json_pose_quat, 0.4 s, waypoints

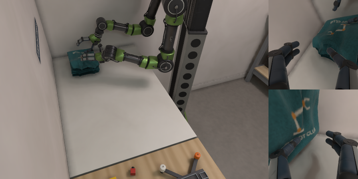R 659 -69 919, 84 26 -49, 46 14 87, 69, tips 0 -44 146, 12 43 147, -12 42 147. L 590 124 954, 90 -25 -35, -42 -66 -62, 75, tips 0 47 146, 12 -46 147, -12 -45 146. Base. Camera 305 1298 1791, -3 -72 -69, -100 1 2
{"right": {"position": [0.659, -0.069, 0.919], "rotation": [0.302, 0.512, 0.693, 0.408], "gripper": 0.069, "thumb": [0.000, -0.044, 0.146], "index": [0.012, 0.043, 0.147], "middle": [-0.012, 0.042, 0.147]}, "left": {"position": [0.590, 0.124, 0.954], "rotation": [0.128, -0.720, 0.392, -0.558], "gripper": 0.075, "thumb": [0.000, 0.047, 0.146], "index": [0.012, -0.046, 0.147], "middle": [-0.012, -0.045, 0.146]}, "base": [0.000, 0.000, 0.000]}

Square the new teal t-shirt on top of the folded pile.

{"right": {"position": [0.659, -0.069, 0.913], "rotation": [0.301, 0.512, 0.694, 0.408], "gripper": 0.081, "thumb": [0.000, -0.055, 0.145], "index": [0.012, 0.042, 0.147]}, "left": {"position": [0.621, 0.107, 0.962], "rotation": [0.124, -0.696, 0.438, -0.554], "gripper": 0.076, "middle": [-0.012, -0.046, 0.146]}}
